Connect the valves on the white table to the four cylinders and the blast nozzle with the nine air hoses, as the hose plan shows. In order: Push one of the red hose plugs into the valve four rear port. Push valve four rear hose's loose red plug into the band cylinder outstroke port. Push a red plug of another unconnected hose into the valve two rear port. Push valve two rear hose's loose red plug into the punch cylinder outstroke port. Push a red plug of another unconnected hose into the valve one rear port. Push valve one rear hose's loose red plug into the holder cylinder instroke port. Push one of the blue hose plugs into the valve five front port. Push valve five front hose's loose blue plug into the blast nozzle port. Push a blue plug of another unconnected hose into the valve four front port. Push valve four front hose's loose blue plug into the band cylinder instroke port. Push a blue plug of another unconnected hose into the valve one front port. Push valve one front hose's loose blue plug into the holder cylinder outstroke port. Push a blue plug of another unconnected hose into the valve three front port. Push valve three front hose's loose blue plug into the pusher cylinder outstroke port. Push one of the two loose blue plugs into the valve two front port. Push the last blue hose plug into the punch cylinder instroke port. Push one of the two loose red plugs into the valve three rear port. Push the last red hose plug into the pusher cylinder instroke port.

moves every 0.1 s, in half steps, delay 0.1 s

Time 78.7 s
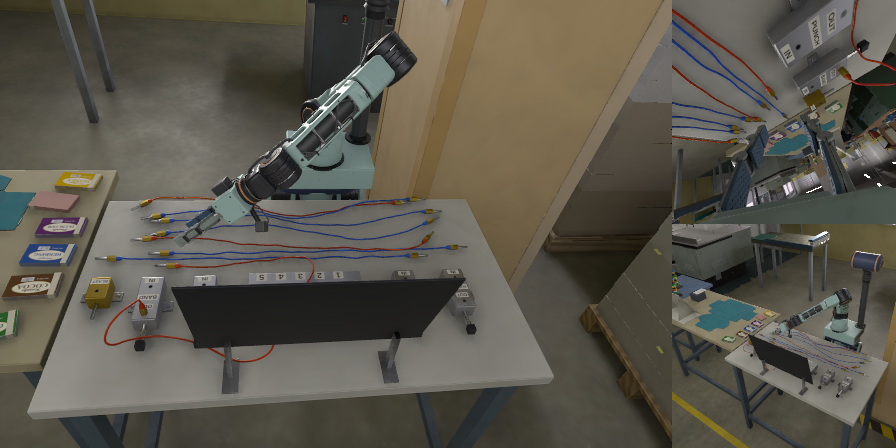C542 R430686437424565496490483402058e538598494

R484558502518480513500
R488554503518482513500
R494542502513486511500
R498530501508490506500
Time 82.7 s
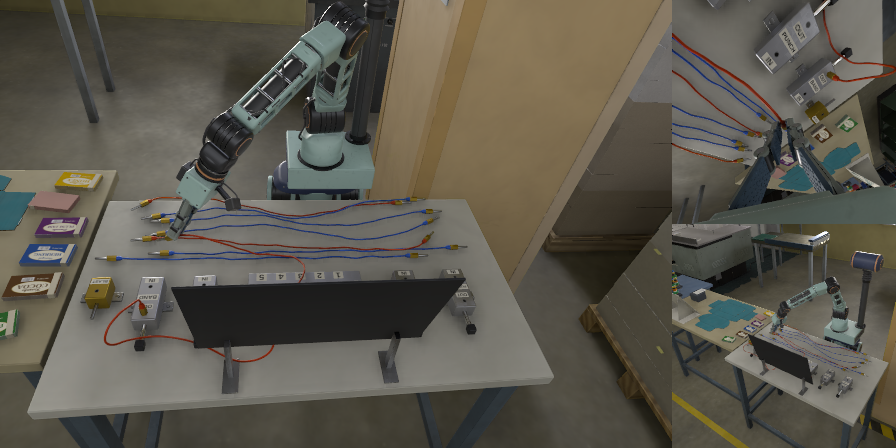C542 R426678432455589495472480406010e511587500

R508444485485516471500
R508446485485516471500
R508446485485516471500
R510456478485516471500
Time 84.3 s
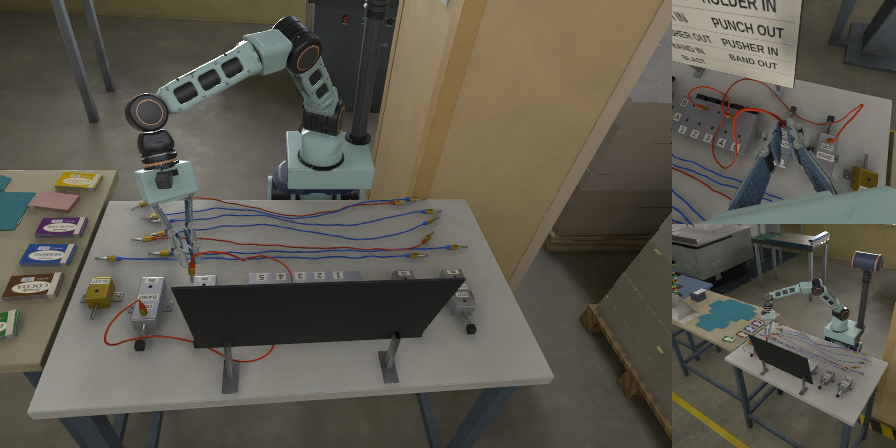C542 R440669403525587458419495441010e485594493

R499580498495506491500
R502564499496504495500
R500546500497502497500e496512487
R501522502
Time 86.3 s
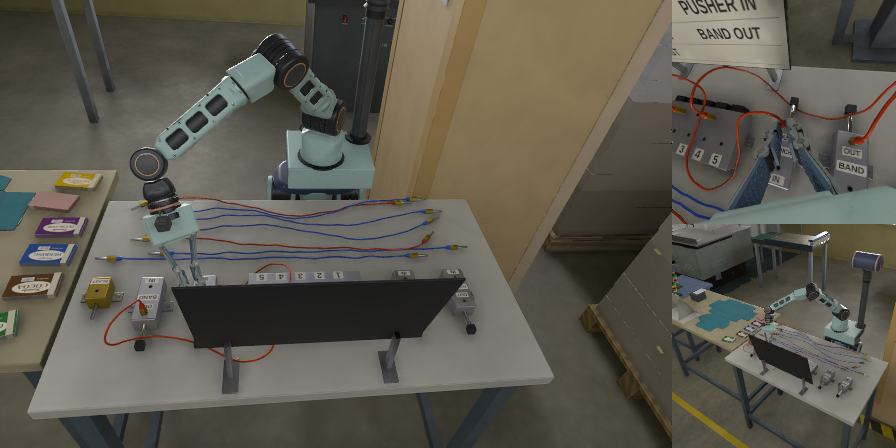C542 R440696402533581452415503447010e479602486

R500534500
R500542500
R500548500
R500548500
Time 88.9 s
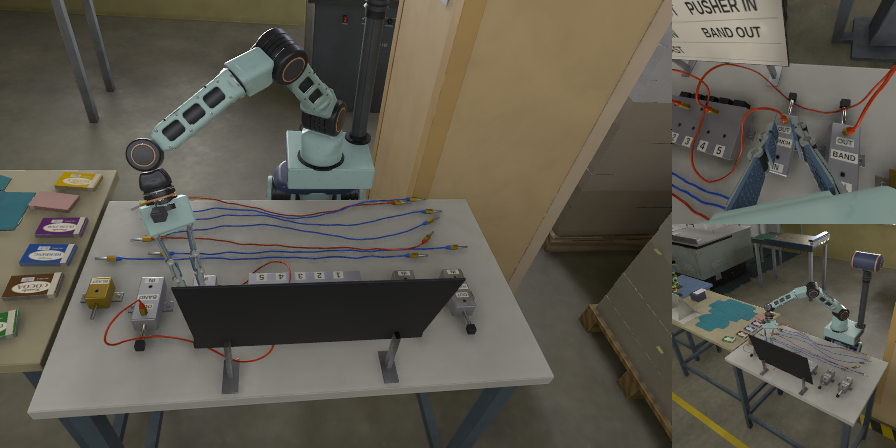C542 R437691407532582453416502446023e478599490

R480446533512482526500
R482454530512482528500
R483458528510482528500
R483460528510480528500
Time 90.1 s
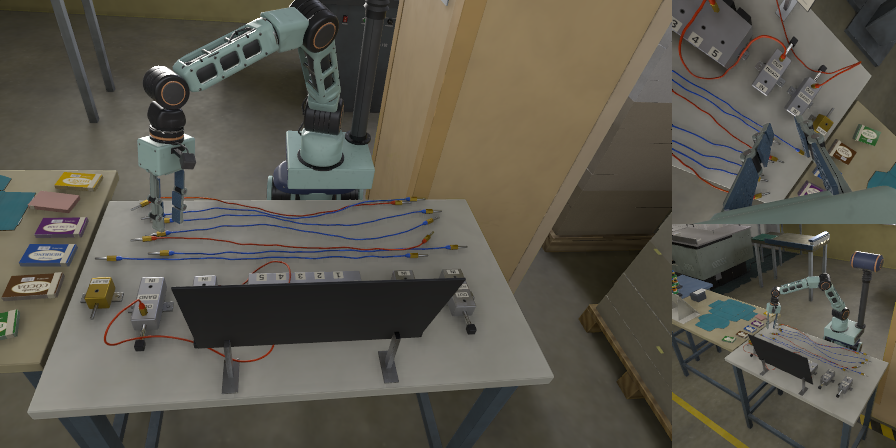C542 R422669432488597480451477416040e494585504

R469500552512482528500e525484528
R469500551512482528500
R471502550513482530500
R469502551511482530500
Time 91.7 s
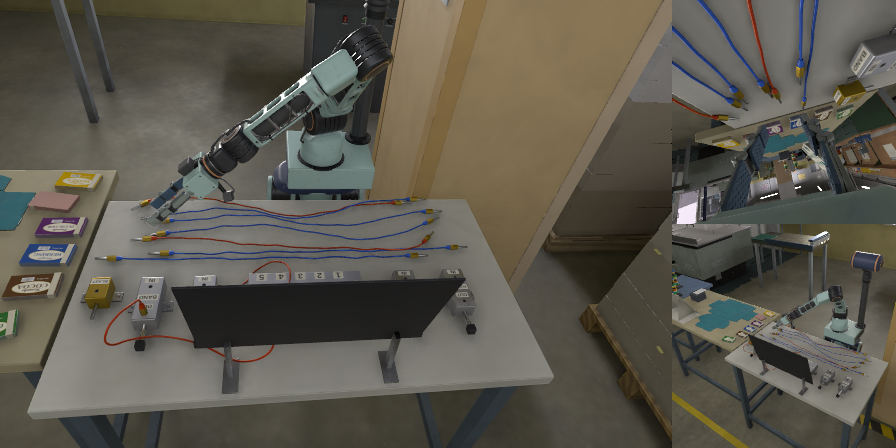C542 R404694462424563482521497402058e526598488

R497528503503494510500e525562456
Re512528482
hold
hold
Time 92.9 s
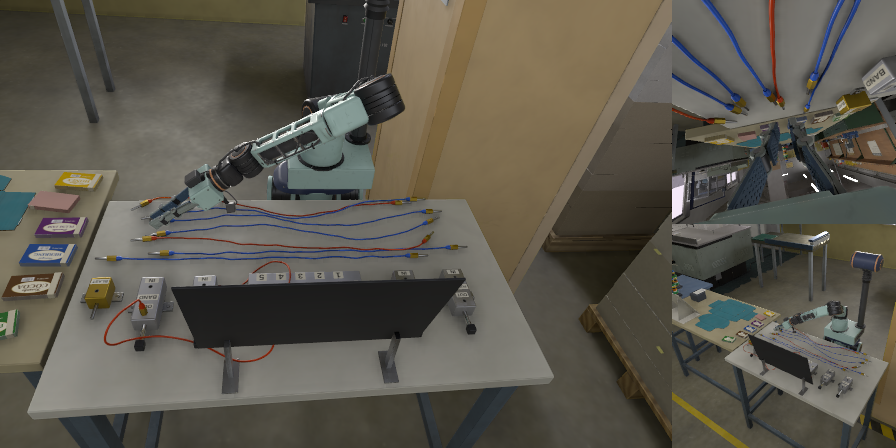C542 R403700463420557479526501403019e533614477

R486508496
R475516493500502500500
R468520490
R466522489
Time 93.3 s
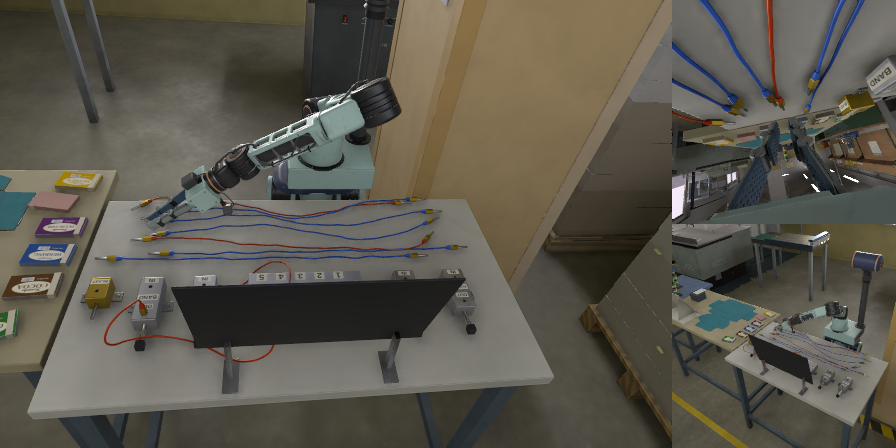C542 R400702462420557480525501403019e531616474

R463522488500502500500
R466526491
R475530493e471522479
R486530496e481524483
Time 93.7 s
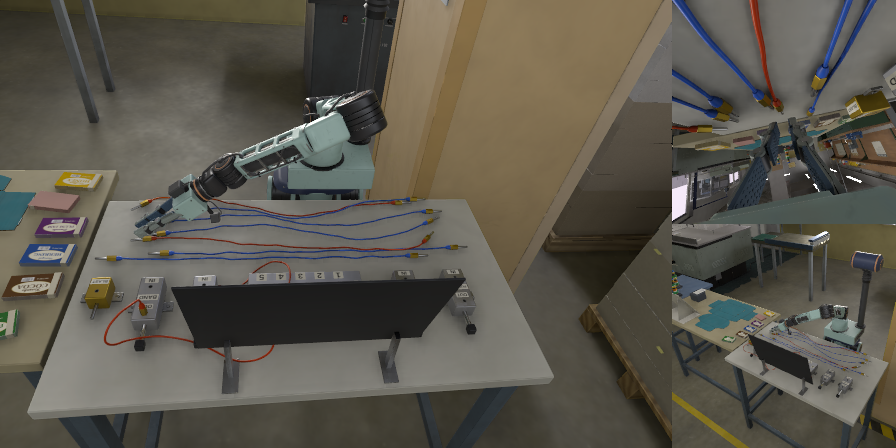C542 R393707459420557481524501403019e523621469

R494524500e494524485
R500520500e499520490
R500512500e500512494
Re501506498
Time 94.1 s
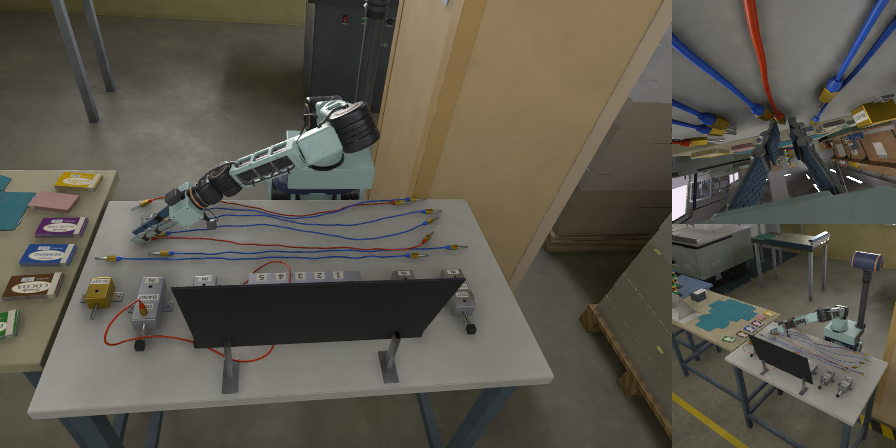C542 R391712459420557481524501403019e521626466

hold
R500502500
hold
R500502500502500499481
hold
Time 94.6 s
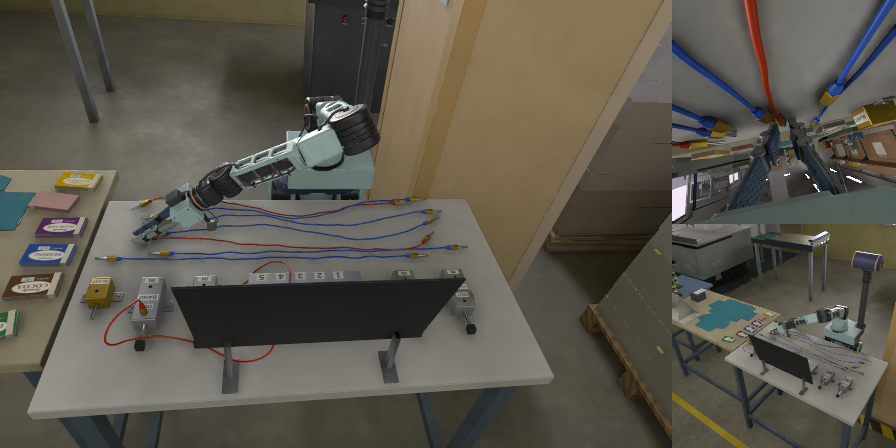C542 R391713459420556481524501403019e521627465

hold
hold
hold
R500508500
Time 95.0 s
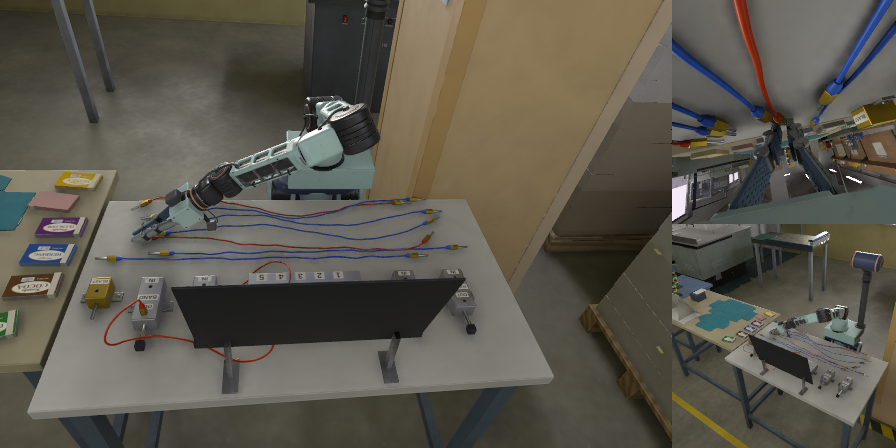C542 R391713459420556481524501403007e521627465

R499504498
R499494498
R497490490
R493488477
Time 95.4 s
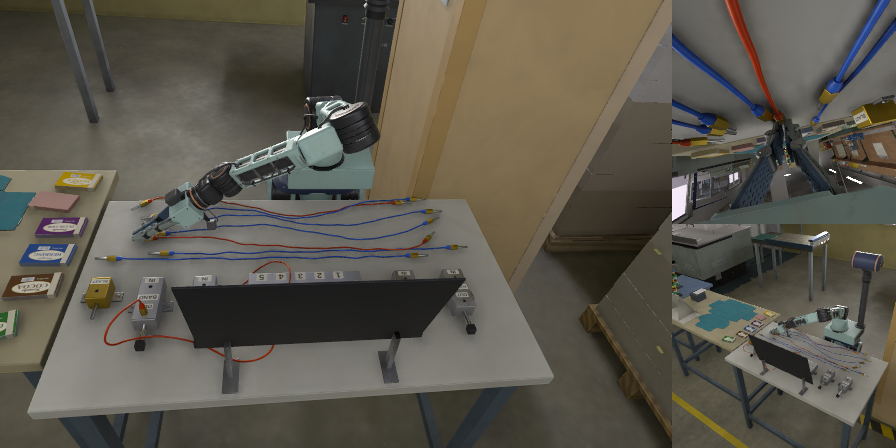C542 R391712459420557481524502403005e521625466

R494498473
R495508481
R498510492498500501513
R499506498
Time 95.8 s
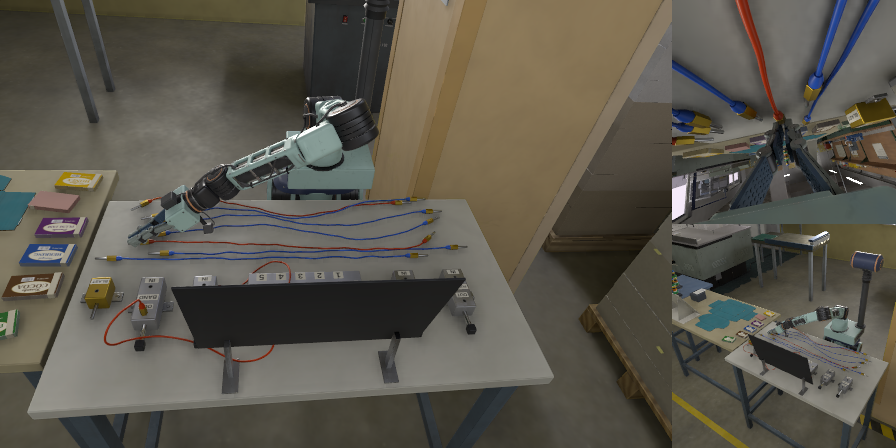C542 R389712454420557482524502403005e520625466

R500502500500500500500
R500500500
R500494500
R500484500
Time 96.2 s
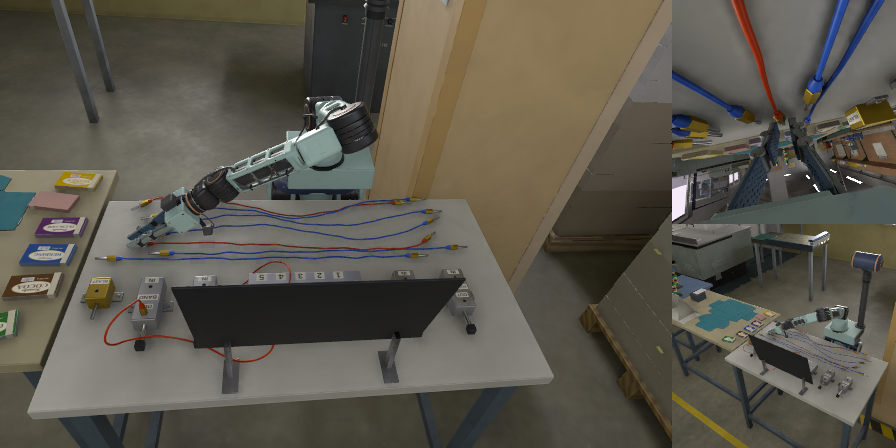C542 R389713454420557481524502403019e520626466

R504474501500500500539
R509468502
R520466505
R534472509
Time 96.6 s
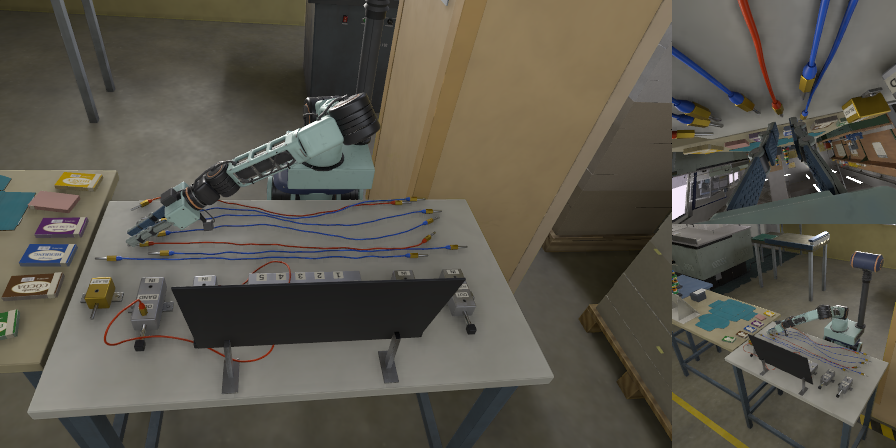C542 R390708454420557481524502403027e520621468

R543478511
R540482509
R533486507
R525490507
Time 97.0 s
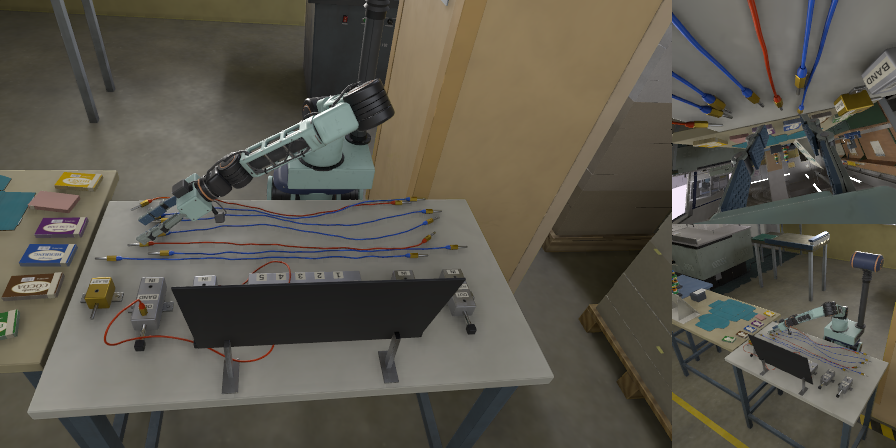C542 R398702456420557481524501403058e528615474

R516494504
hold
hold
hold
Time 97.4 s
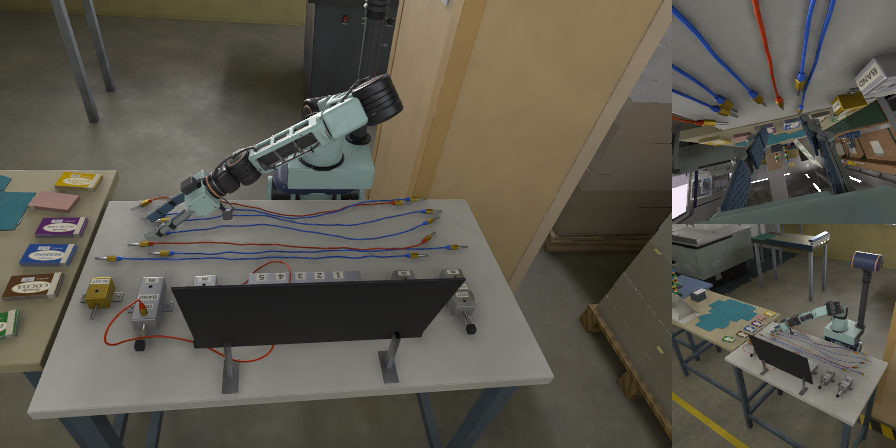C542 R402701457420557481524502403058e532614476

hold
R498510499500500500464
R495520497500502500500
R493526498
R491530498499504498500
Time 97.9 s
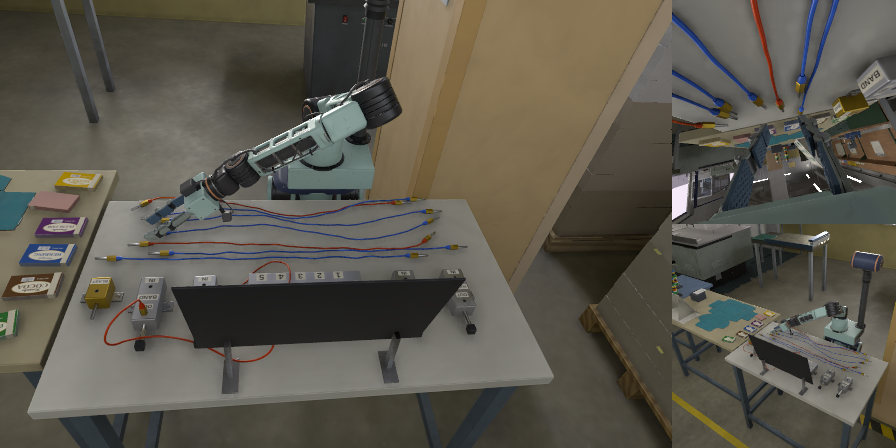C542 R401703457420557482523502403045e532616475

R494534500
R498532499
R500526500
R500520500
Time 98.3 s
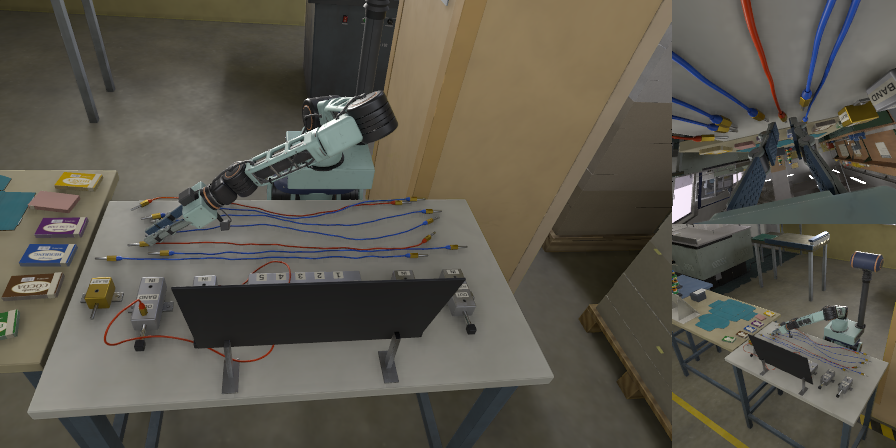C542 R400710456420557483521501402022e530622470

R500516500
R500510500
R500506500
hold
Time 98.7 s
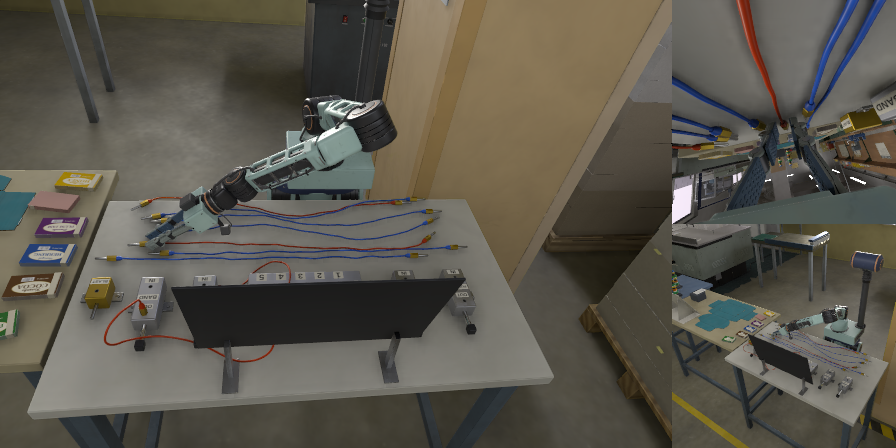C542 R400713456420557483522501402022e530626468

hold
R500502500500500500478
hold
hold
hold
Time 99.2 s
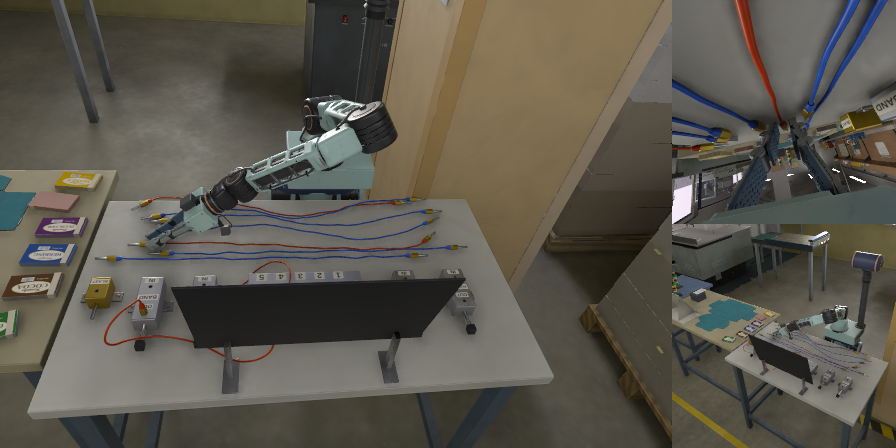C542 R400713456420557483522501402019e531626468

hold
hold
R500498500
R500482500499502498500
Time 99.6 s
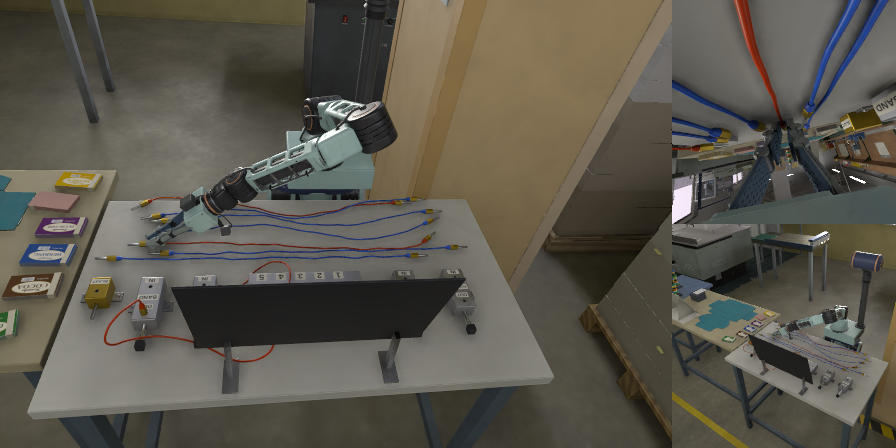C542 R400713456420557483522501402011e531626468

R504460499498504492500
R513440496496508487500
R524430491493510483500
R538422487492512479500
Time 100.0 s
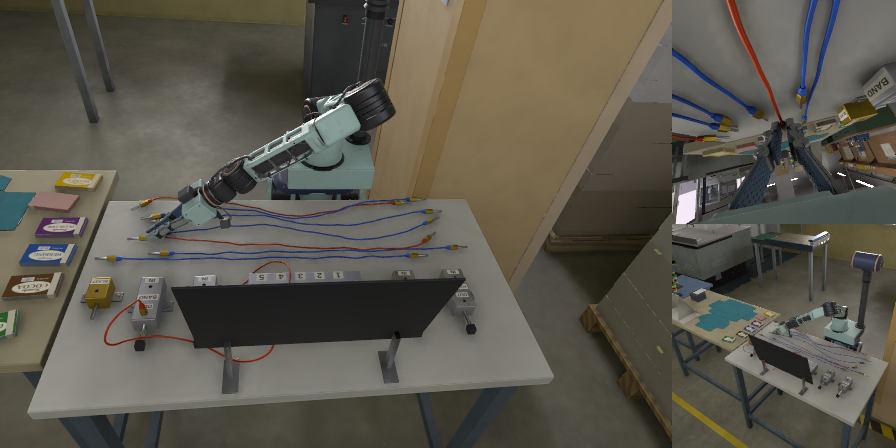C542 R401706456422561484518498402010e527612476

R549418482491514476500
R553418481490516474500e447400629
R555418480490516472500e453428613
R555420480490514472500
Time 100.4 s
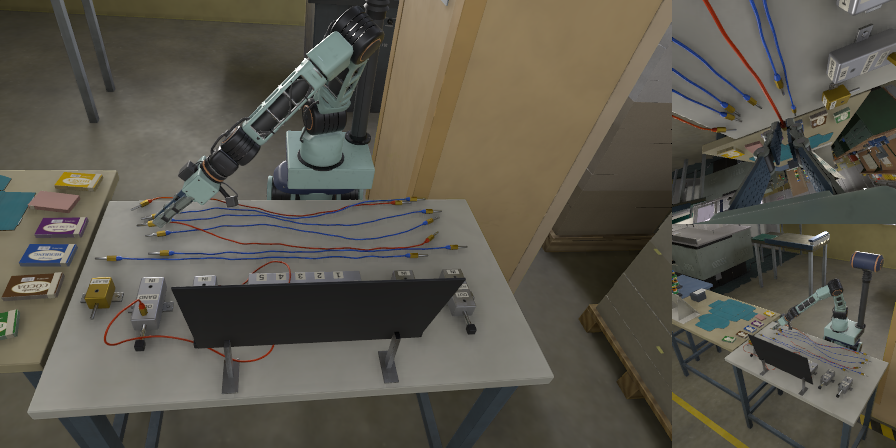C542 R411688452432572487507489401011e517586502

R557420480490514472500
R557420480490516472500
R560422479490516472500
R568436475492516471500
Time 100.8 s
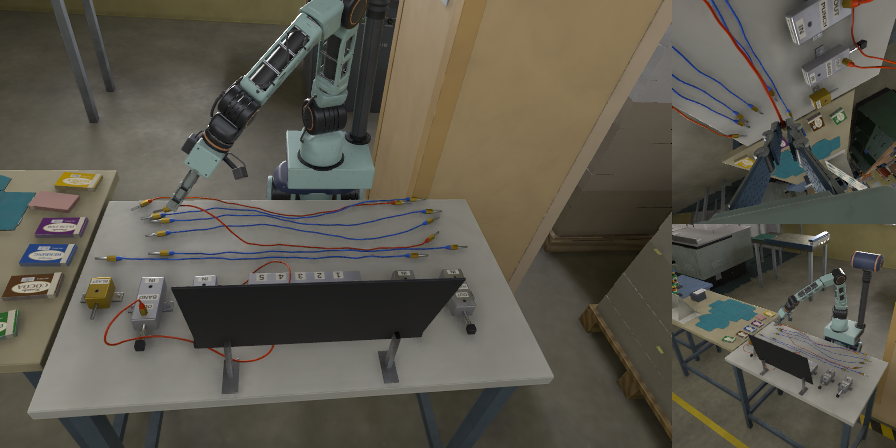C542 R422673449445583488495482402010e509577521

R577450470492516471500
R588472467490516472500
R594492465490516472500
R596500464490516472500
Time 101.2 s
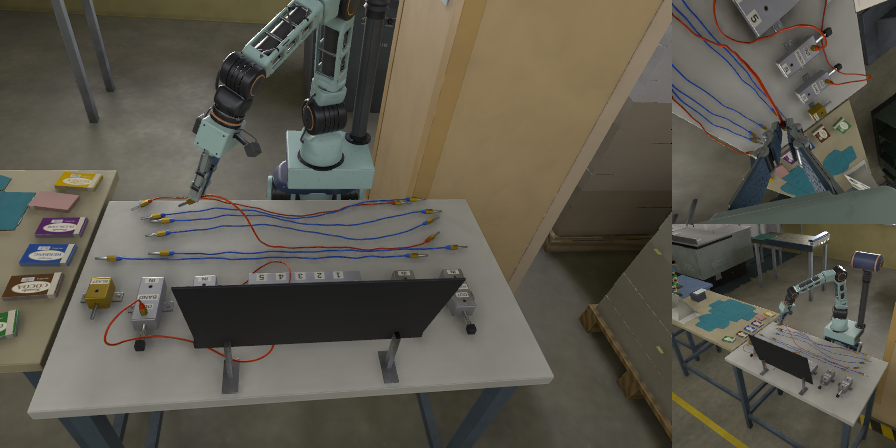C542 R439659442464592486477477406010e507576527

R598502464490516472500
R598502466490516472500
R596502466490514474500
R595500467490514474500
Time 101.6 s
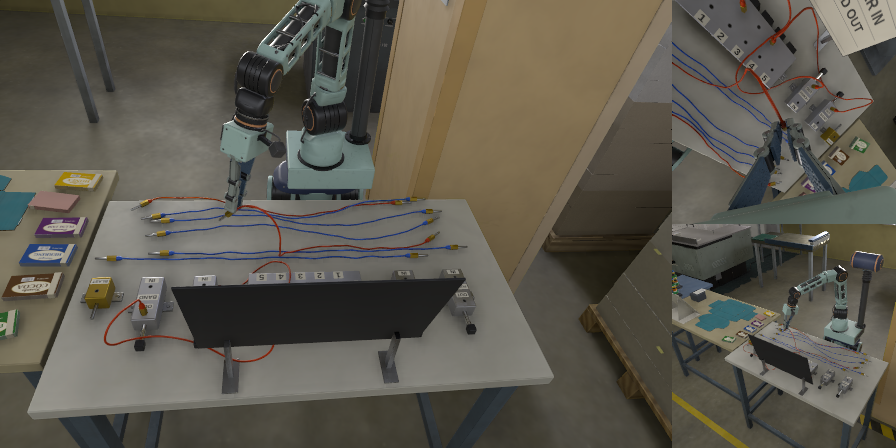C542 R460659435482597482460476411010e508576526

R596500464490514472500e512502497
R596500466490514472500e513502496
R596500466490516472500
R595500467490516472500
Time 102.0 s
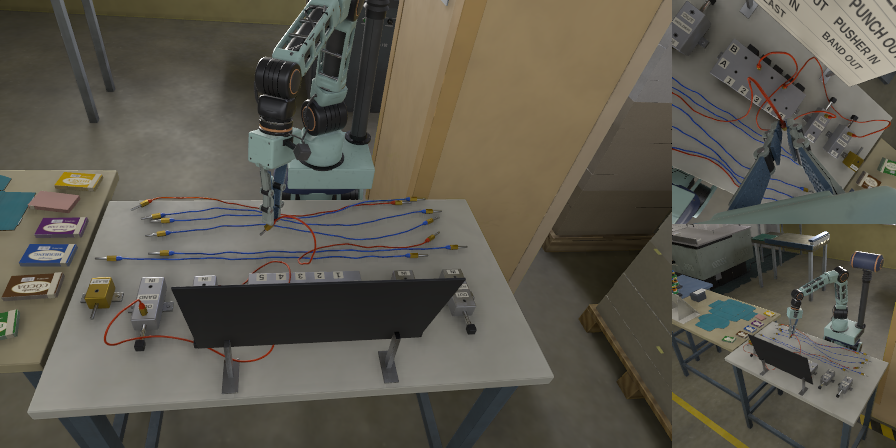C542 R481659427499597476447479418010e510576526

R595500467490514472500
R596500466490514472500
R595504467490516472500
R583522470488516472500
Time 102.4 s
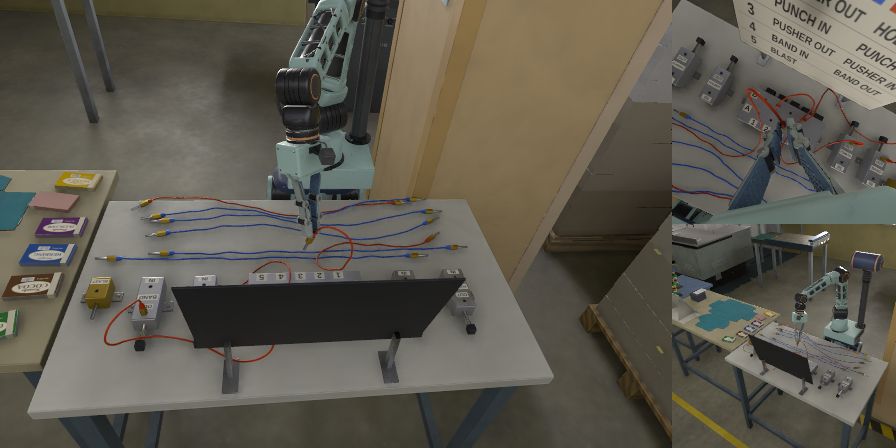C542 R502659419515594468434486427010e512577526

R571546473488516472500
R547570482491514476500
R524588491493510481500
R507590496494506485500
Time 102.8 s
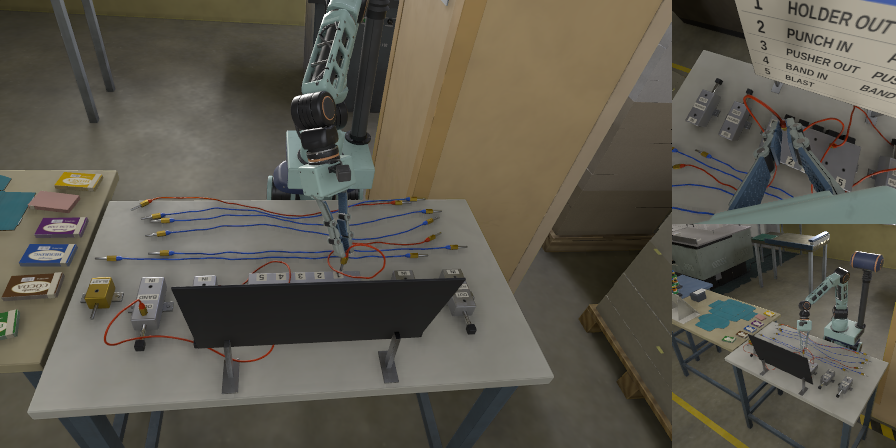C542 R518668414529587459424495436010e513577523

R499584498495506491500
R496566499496504495500e512512468
R498544501499502496500
R499522502499502498500
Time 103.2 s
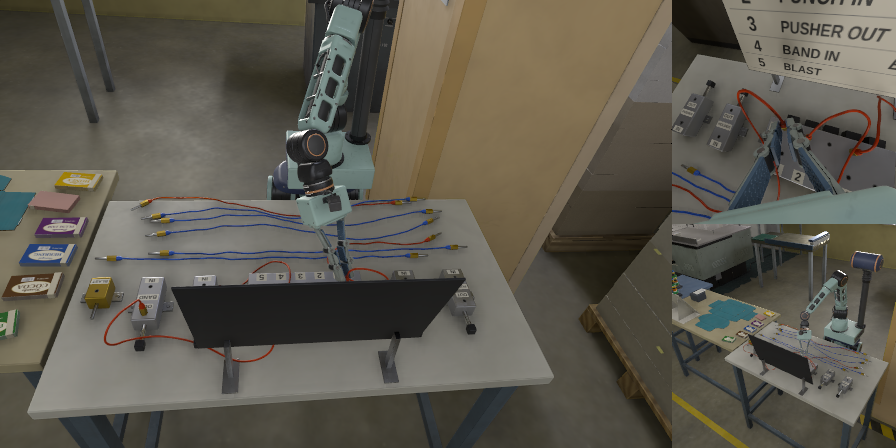C542 R519686413534582454421499439010e515580516

hold
hold
R500500500
hold
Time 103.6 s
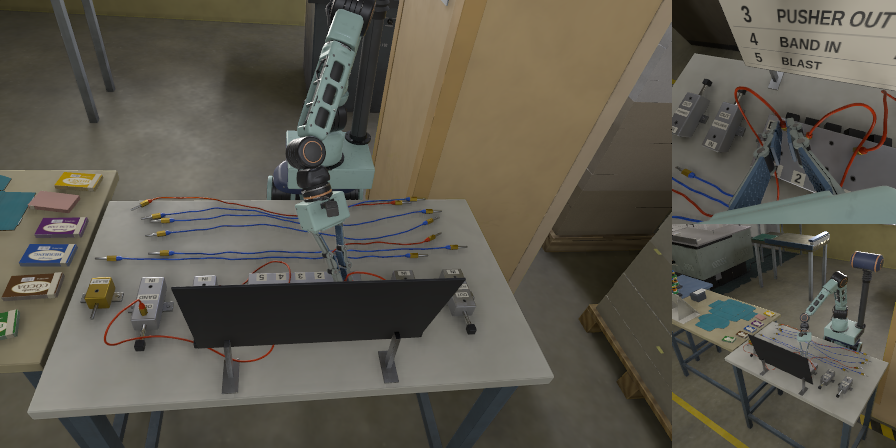C542 R519689413534582454420499440010e516580514

R500502500
R500504500
R500508500498498501500
R502510499
R502510499
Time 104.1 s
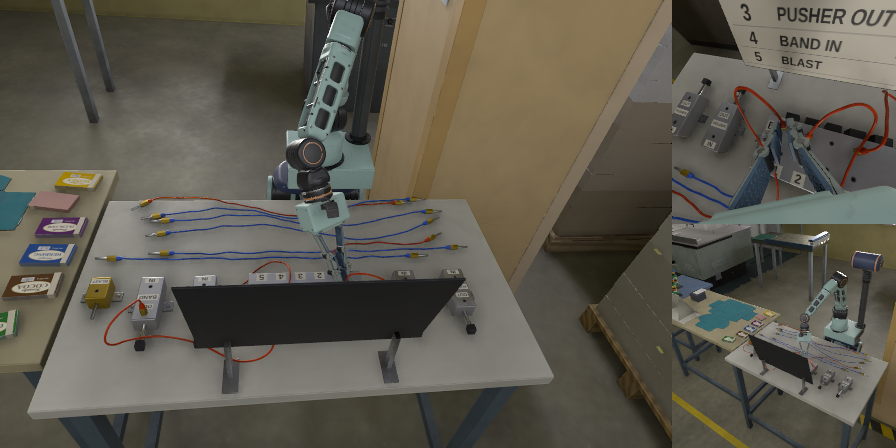C542 R519689413534582454420499440010e516581514

R500510500
R500510500
R500510500
R500514500
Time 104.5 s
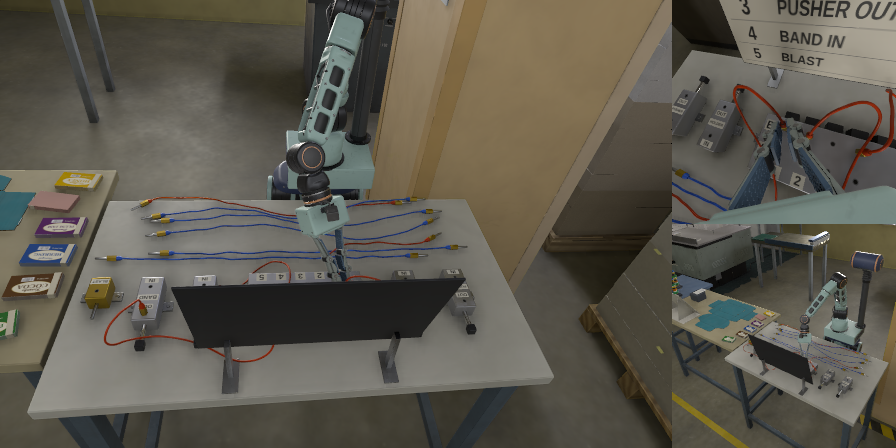C542 R519692413534582453421499439010e516581512

R500518500
R500520500
R500520500
R500526500
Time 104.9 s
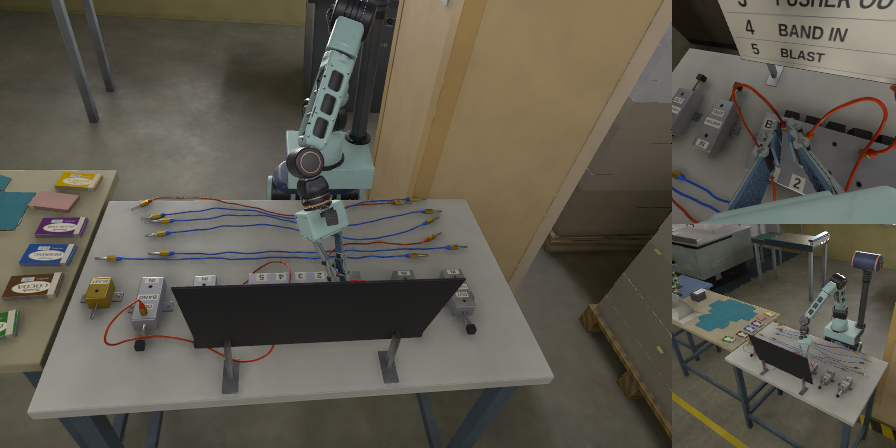C542 R519695413534581453421499439010e516582510

R500528500
R501530502
R500538500
R500542500
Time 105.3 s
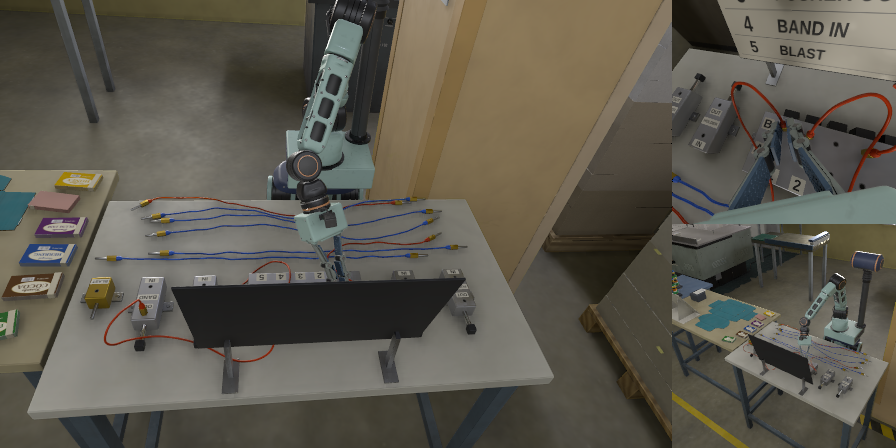C542 R519697413535580452421498439010e516583509

R500542500
R502538499
R502534499
R500528500
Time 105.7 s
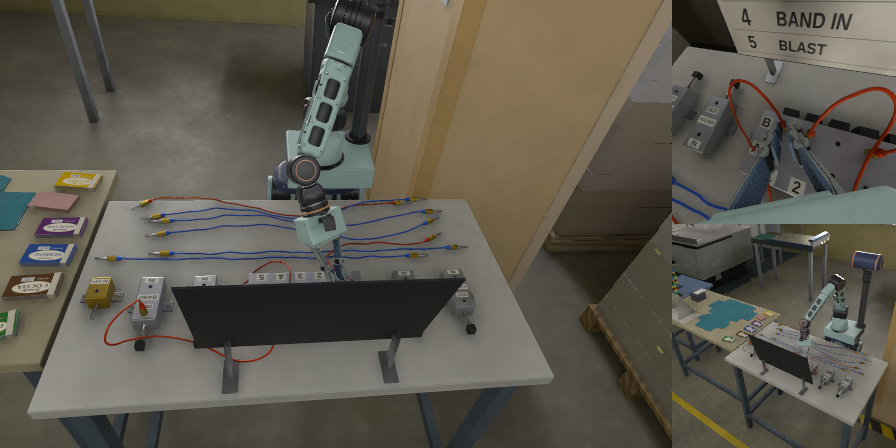C542 R519699413536580451421498439010e516584507

R500518500505500505500
R500508500
R500500500
R500496500
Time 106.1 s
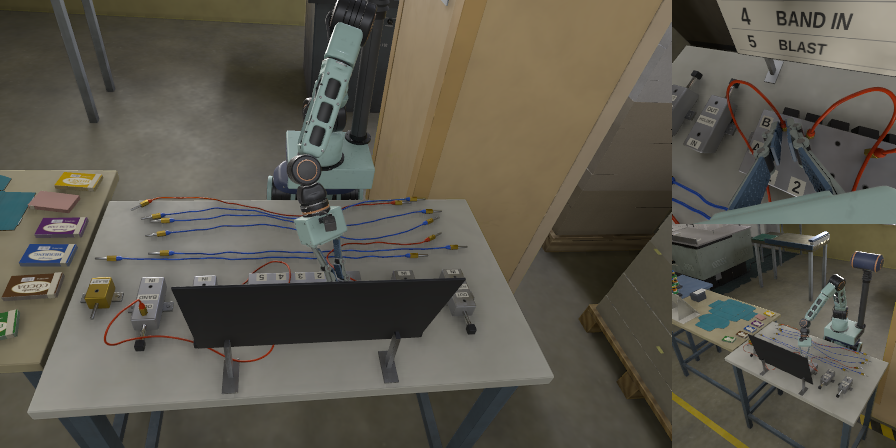C542 R519699413535581452421498439010e516583508

hold
hold
R500496500500500500513
hold
